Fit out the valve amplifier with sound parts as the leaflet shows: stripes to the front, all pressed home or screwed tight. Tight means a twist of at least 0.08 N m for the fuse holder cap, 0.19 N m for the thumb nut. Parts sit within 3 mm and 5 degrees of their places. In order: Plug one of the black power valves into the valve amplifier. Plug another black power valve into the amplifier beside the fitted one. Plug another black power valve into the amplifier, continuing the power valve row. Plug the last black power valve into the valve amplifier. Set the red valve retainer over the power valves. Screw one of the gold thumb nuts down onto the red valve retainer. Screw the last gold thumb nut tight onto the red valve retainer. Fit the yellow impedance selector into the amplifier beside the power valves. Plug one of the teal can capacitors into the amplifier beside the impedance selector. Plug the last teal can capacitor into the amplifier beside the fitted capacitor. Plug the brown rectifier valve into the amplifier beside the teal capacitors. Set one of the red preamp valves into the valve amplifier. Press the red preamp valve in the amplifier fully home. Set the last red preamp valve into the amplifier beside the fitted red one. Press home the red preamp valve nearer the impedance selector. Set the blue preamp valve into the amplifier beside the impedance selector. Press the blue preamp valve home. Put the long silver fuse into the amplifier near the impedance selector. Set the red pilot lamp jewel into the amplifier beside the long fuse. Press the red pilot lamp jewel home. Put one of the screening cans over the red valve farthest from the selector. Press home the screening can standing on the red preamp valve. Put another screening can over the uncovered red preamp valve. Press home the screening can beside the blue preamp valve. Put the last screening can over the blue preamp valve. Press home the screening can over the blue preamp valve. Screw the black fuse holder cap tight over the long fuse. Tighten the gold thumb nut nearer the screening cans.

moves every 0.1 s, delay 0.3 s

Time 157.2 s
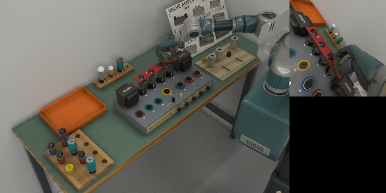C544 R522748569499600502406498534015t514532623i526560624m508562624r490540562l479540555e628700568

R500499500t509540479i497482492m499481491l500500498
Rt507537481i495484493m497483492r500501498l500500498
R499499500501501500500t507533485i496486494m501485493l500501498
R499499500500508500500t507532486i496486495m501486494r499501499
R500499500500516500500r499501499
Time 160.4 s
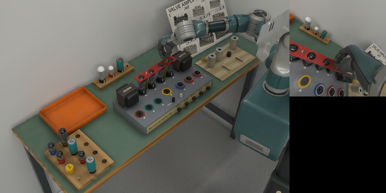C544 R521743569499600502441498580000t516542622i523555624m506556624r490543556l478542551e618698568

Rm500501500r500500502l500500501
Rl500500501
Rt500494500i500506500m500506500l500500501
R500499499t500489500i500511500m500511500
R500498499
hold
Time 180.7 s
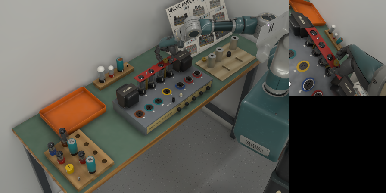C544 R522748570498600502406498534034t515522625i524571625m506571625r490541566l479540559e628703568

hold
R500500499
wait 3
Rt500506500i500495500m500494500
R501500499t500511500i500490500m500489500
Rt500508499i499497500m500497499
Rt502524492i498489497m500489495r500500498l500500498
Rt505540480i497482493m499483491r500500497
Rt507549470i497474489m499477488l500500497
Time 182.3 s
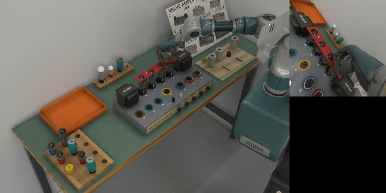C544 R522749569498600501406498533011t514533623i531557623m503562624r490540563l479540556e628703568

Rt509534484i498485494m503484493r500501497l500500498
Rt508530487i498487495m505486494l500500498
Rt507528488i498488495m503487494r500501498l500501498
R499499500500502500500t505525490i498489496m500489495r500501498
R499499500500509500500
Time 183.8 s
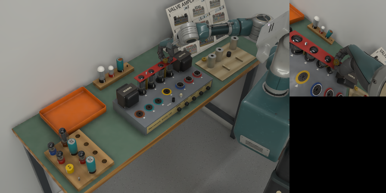C544 R522749570498600501431498572014t509532623i524562625m507560623r490543556l478542551e622703568

R497498496500519500500t517528487i498484494m500495498
R496498496500519500500t517523490i498486495m500500501
R495498495500519500500t517520492i498487496m500503501
R494498496501519500500t507518494i499488497m500500501e480497497
R494498496501519501500t507515495
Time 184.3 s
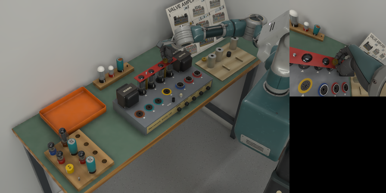C544 R523749570499600502458498591007t509537622i523563625m506553621r490543556l478542551e614703567

R494497496500519501500t508513496i499490497m500499500
R495498497499518500500t510509499i499491498m500500501r500501500
R495498496500511500500t511505500i499493498m500502501
Rt511502501i500495499m500503502
Rt511501501i499496499r500500501
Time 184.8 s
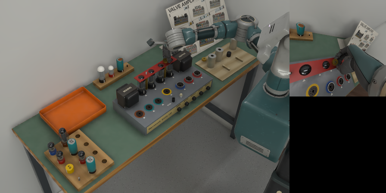C544 R523749570499600502496498600003t505540621i524562625m506554622r490543556l478542551e604703565

Rt511500501i499496499m500502501r500499502l500500501
Rt511499501i499497499m500502501
R495498497t511496502i500499500m500505501r500498503l500499501
Rt511491502i500504500m501510501r500498504l501497503
R496498498500500501500t508489501i500507500m501513501r500499507l501498506
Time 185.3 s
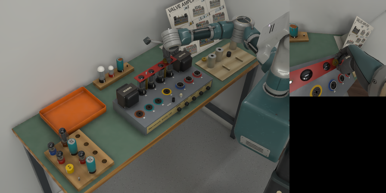C544 R523749570500600502506498600007t504538622i524563626m506557624r490542557l478542552e601704564

Rt507491500i500507499m500510500r500499506
Rm500506500l500500504
Rm500502500r500500502
Rl500500502
hold
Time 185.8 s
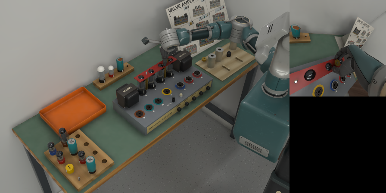C544 R521748569499600502506498600032t515523624i524570625m506571625r490540565l479539558e600703564

hold
hold
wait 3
R501499498500492500500
R501499499500484500500
R501499499500481500500
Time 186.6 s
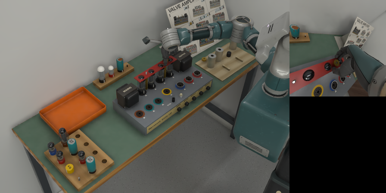C544 R522748569499600502506498600035t515522624i524572625m506572625r490540566l478539560e601703564

R500499499500481500500
R500500499500481500500
R500500499500481500500e518497503
R500499498500481500500
R500499498500481500500
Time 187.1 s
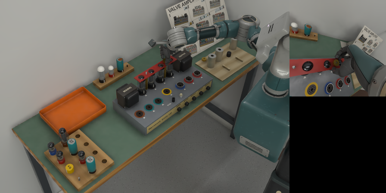C544 R522748569499600502480498598035t515522624i524572625m506572625r490540566l478539560e607703566

R500500499500481500500
R500499499500481501500
R500499499500481501500
R500500498500481500500
R500500498500481500500
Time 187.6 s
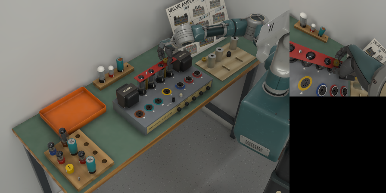C544 R522748570499600502444498583035t515522624i524572625m506572625r490540566l478539560e616703568

R500499499500481500500
R500499499500481500500e511498500
R500499499500481500500
R500499499500481501500
R500499499500482501500
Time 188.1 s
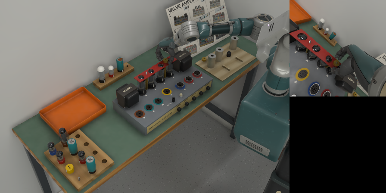C544 R522748569499600502418498558035t515522624i524572625m506572625r490540566l478539560e624703568

R501500499500489500500
hold
hold
R500499498500500500500
hold
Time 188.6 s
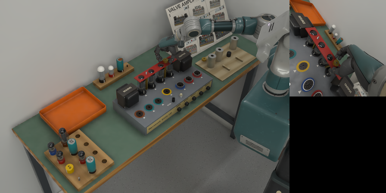C544 R522748570498600501406498533035t515522624i524572625m506572625r490540566l478539560e628703568

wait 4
R501500498t500505500i500495500m500494500
Rt500511500i500490500m500489500
Rt500506499i499498500m500497499l501500499
Rt502523493i498490497m499490496r500500498l501500498
Rt505539482i497482493m499483491r500500497l501500497
Rt507548471i497475489m499477488
Rr500500497l501500497
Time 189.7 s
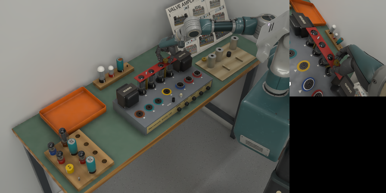C544 R522748569498600501406498533021t515528624i524565625m506564625r490540566l478539560e628703568

Rt508547470i496475489m500477488r500500497
Rm504481490l500500498
Rt508545472i495474489m504482491r500500497l500500498
Rt505545472i497471487m500483491l500500498
Rt503543475i500473488m500486493r500501497l500501498
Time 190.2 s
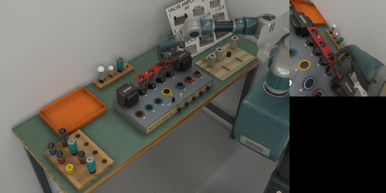C544 R523749569498600501406498533012t515534623i526563624m500558622r490540562l479539556e629703568

Rt504541477i501473489m503490495l500501498
R498499498t504539479i500474490m504492496r500501498
R498499497500501500500t502538480i503475490r500501498l500501499
R497499496500508500500m502492496l500501499
R497499495500515501500t500536482i499477491m501493497r500501499
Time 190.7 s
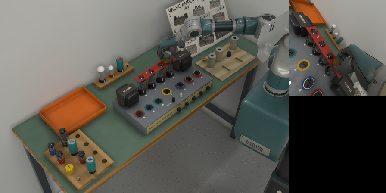C544 R523748570498600501406498533013t516533623i518566625m503556622r490541558l479540553e629703568

R497499494500518501500t501533484i495480492m501495497r499501499l500501499
R496499493500518500500t502530487i494482493m500496498
R496499493500519500500t505527489i496483494r500501499e487498500
R497499494500519500500t507527489e486498500
R497499494500519500500t510529488i497483494m500491497r500501500e486499500
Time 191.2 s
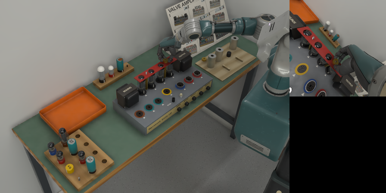C544 R523749570498600501412498547012t513533623i526564625m506557623r490542556l478541551e627703568

R497498494500518500500e486498500
R497499495500519500500t513529488m500490496e483499499
R498499495500519500500t515528488
R498499495500519500500t517527489
R498499495500519500500t519525489
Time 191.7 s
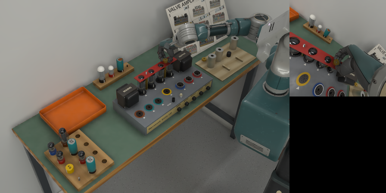C544 R522748569499600502437498577012t506534622i525562625m506561624r490543556l478542551e620702568

R498499495500515500500t521525490
R498498495500509500500t522524490i495485494
R496498494500506501500t522523490m500492496
R496498494500506501500t522521491m500494497
R496498494500507500500t511519493i498488496m500493497
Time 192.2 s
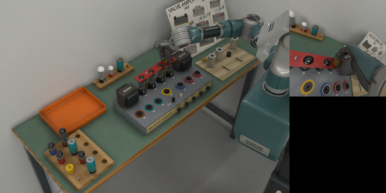C544 R522749570499600502465498594009t505536621i525562625m506560624r490543556l478542551e612703567

R495498494500507500500t511520493
R495498494499506500500
R496498494499506501500
R496498494500506501500t513516494i497488496
R496498494500506500500
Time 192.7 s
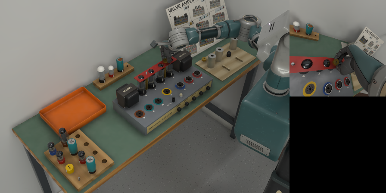C544 R523749569499600503476497597008t505538621i524563625m506559623r490543556l478542551e608703566

R495498494500506500500t513514495i497490496m500494497e491498498
R496498494500507500500e491497498
R496498494499512500500t514514495i498489496m500493496
R496498495499515500500t515518493i498487496m499490496
R495497494500510501500t515522490i497484494m499488494
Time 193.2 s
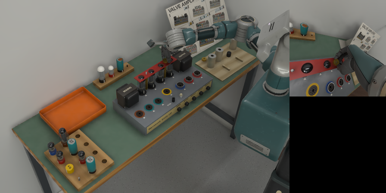C544 R522749569500600503489497599007t502540620i524563625m506560624r490543556l478542551e605703565

R495497494500504501500t516524489i497483494m499486494
Rt515520491
Ri497480493m500486494
Rt513513495i497481494m499486494
R495494495t512510497i497483495m499488495
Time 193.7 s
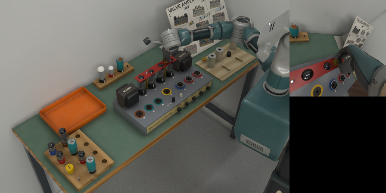C544 R523748569500600502507498600000t505550616i524563625m506559623r490543556l478542551e600704564

R495489494t511505500i496486496m499490496
R495484494t511499502i497490497m500494498
R495480493t511496503i498492498m500496499e499486501
R495485493t511494503i499495498m501498499e499487500
Rt502486505i501505502m501503501r500498507l501498507
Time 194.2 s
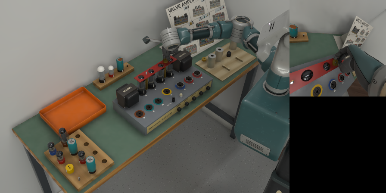C544 R523748569501600502508498600000t505549618i525562626m505558624r490543556l478542551e600703564

hold
Rr500498506
Ri500501500r500500502
R500498498m500501500r500500502l500500502
Rr500500502
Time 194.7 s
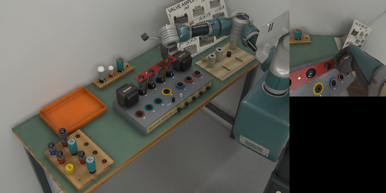C544 R521743567499600502506498600007t515537624i524559625m506559625r490541561l479540556e599699564

R500500499t500497500i500503500m500503500r500500502
R501500499t500491500i500508500m500508500l500499501
R501499499t500489500i500511500m500511500r500499501
hold
hold
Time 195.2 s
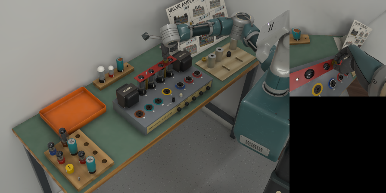C544 R521742568499600502506498600012t515533625i524560625m506561625r490541565l478540559e600699564

R500499498m500501500
hold
hold
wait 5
R499499498
hold
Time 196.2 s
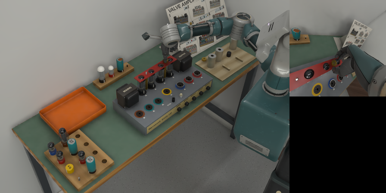C544 R521742568499600502506498600034t515522625i524571625m506571625r490540566l478539560e600699564

hold
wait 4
R501500499500492500500
R501500499500484500500
R501499500500481500500
R500499500500481500500
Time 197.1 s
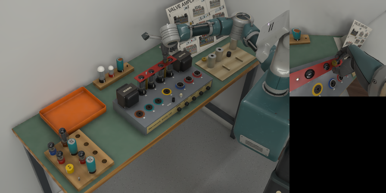C544 R521742568499600502506498600034t515522625i524571625m506571625r490540566l478539560e599699564

R500499499500481500500
R501499499500481500500
R501499499500481501500e520499504
R500499500500481501500
R500499499500481500500
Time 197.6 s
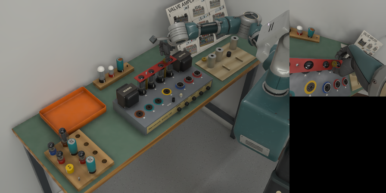C544 R521742568499600502474498596034t515522625i524571625m506571625r490540566l478539560e608699566

R500500499500481500500
R500500500500481500500
R501499500500481500500
R501499499500481501500
R501500499500481501500e515499501
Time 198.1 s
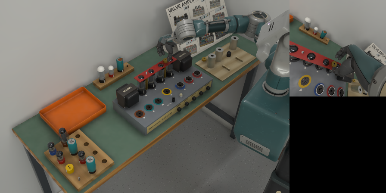C544 R521742569499600501438498579034t515522625i524571625m506571625r490540566l478539560e618700568

R500500499500481500500
R500499499500481500500
R500499499500481500500
R501500500500482500500
R501505499500489500500
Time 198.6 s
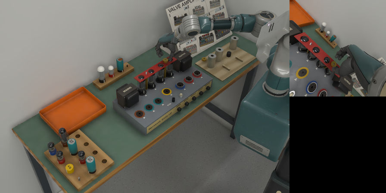C544 R521742569498600501415498552034t515522625i524571625m506571625r490540566l478539560e625700568

R500511498500496500500
R500514498
R500512499
R501507498
hold
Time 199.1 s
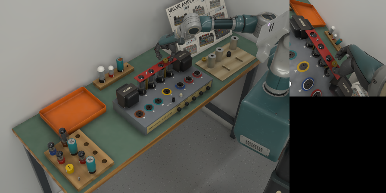C544 R521746570498600501406498533034t515522625i524571625m506571625r490540566l478539560e628701568

hold
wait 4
R500500499t500507500i500495500m500495500
Ri500489500m500489500
hold
Rt500501500i500495500m500495500
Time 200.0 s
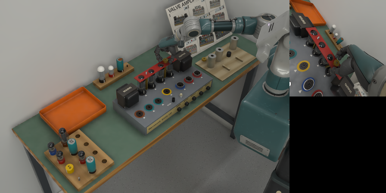C544 R522748570498600501406498533034t515523625i524571625m506571625r490540566l478539560e628703568

Rt501511497i499496498m500497498
Rt503532487i497487494m499488493r500501498l501501498
Rt506547474i496478490m499480488r500500497
Rt508550469i496475488m498477487l501501497
R500498499i496473488m497476487r500500497
Rr500500497l500500498
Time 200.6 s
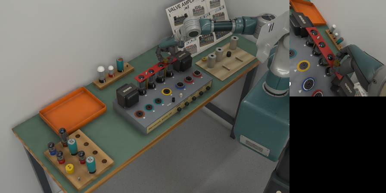C544 R522749570498600501406498533017t514530624i523562625m506561624r490540565l479539559e628703568

Rt507545474i494477490m496478489l500500498
Rt507539480i494482493m498481491r500500497l500500498
Rt507534485i497484494m499484493l500501498
Rt506530487i503484494m499487494r500501497l500501498
Rt504527489i501486495m501489495l500501498
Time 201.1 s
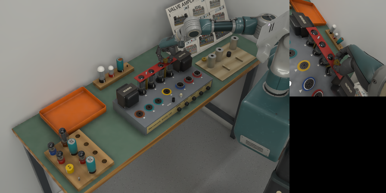C544 R522749569498600501406498533015t514531624i524561625m507562624r490540561l479540556e628703568

Rt502522492i499489496m499492496r500501498l500501498
Rt502523492i498488496m499491496l500501498
Rt503526490i497486495m499490495r500501499
Rt504531487i497484494m500488494
Rt504535484i497482493m500486493r499501499
Rt505538482i497480492m499484493r499501499
R499499498500504500500t505540481i497479492m499484492
R499499497500512500500t505539481
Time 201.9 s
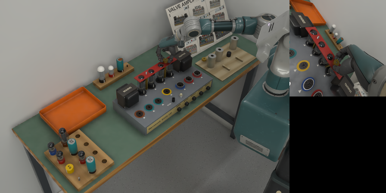C544 R522748570498600501406498533017t515530624i524563625m506561624r490542557l478542551e628703568

R500499497500517500500i498480492r500501500
R500499497501519500500t507536483i498482493m499486493
R500499497501520500500t508533486i498484494e489498500
R499499497500520500500t509530488i497486495m499486494
R499499497500520500500t510528489m500488495
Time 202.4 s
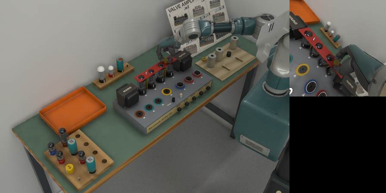C544 R522749570498600501411498546016t512530624i523562625m507561624r490543556l478542551e627703568

R499498497500520500500t511527490i497488495m500489495
R499498496500519500500t513525491
R499498496500519500500t515524492i498489496m499489495e483498499
R499498496500517500500e485498499
R499499497500513500500t514525491m499486494e488498499
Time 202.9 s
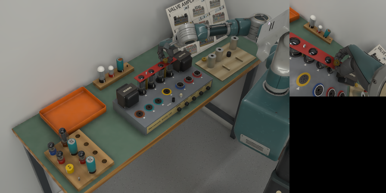C544 R522749569498600502434498575015t507531623i524561625m507562625r490543556l478542551e620703568

R500499498500509500500t512529488i497487495m499483492
R500499498500507500500t512531487i497487495m499482492
R500499498500507500500t512532486i496486494m499481491
R500499498500507500500t513533485i496485494
R501499499500507499500t507530486m500479490
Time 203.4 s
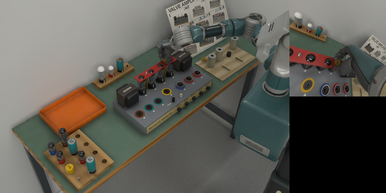C544 R521748569498600502456498590016t512531624i525560625m506564625r490543556l478542551e614702567

R503499498500507499500t497522490m501478489
R504498496500507499500t493512494i499488495m501483492
R504499495500507499500t493510496i499490497m499485494
R503499495500507500500t492507497i499492497m497487494
R503499495500507500500t491501500i499494498m499489496
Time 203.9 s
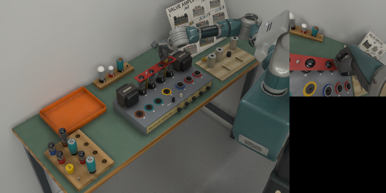C544 R520749569498600502467498594000t526551617i522556623m508561625r490543556l478542551e611702567

R504500496500510499500t491496502i500496498m500491496
R504500496499515499500t490492503i500497499m500492497
R504500496499515499500t490490505i500499500m500493498
R504500496500511499500t490488505i500499500m499494498
R504501495500508499500t490490504m499493497
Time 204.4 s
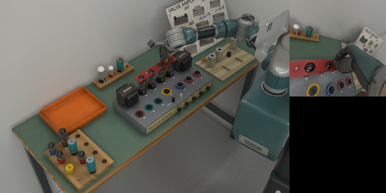C544 R520748569498600502482497598000t526550618i523558624m507563626r490543556l478542551e607702566

R504502495499507499500t490489504m499493497
R504502496499507498500t490488504i500499499m500493497r500499501l501499501
R504502496500507498500t490489504r500499502l501499502
R504502495500505499500
Rt491493503i500498500m499491497
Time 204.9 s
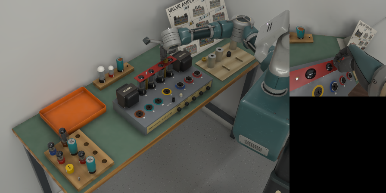C544 R520748569498600502501498600000t525548619i523559625m507565627r490543556l478542551e602703565

Rt492497502i499495499m498489496r500500499l500500499
Rt492498501m498488495r500501498
Rt491496502m499489496l500501499
R504500496t491494502i500498499m499490496l500501499
R504494496t491493503m499491497
R504489495t491492503i500499499e499491500
R504485495e498486500
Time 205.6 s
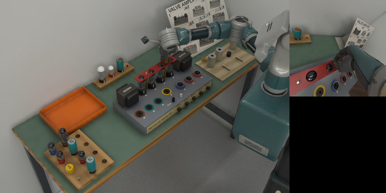C544 R520748569498600503506498600000t525548619i523558625m507566627r490543557l478541552e600703564

R503488497e499490500
R501495500t498493502i500503501m500501500r500498506l501498505
hold
hold
hold
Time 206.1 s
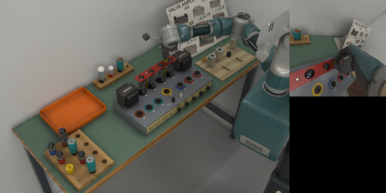C544 R521743568498600502506498600003t516540622i523557624m506558624r490543556l478542551e600699564

Rt500498500i500502500m500501500r500500502l500500502
R500498498t500493500i500508500m500507500
Rt500489500i500511500m500511500r500500502
Rr500500502l500500502
hold
